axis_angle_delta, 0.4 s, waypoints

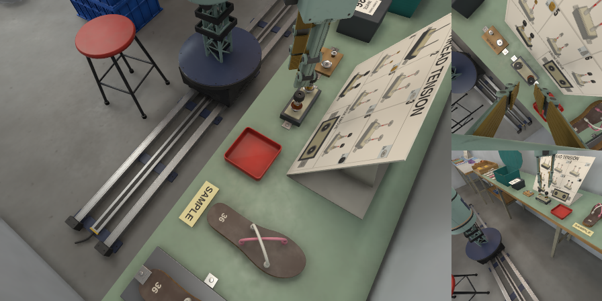R 654 -509 923, -1 0 -100, 66 -75 -1, 44. Camera 792 -947 1381, -31 34 -89, 82 56 -7

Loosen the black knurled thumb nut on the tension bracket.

position: 1.0 0.1 -0.2; rotation: 0.05 -0.20 -0.98 3.0
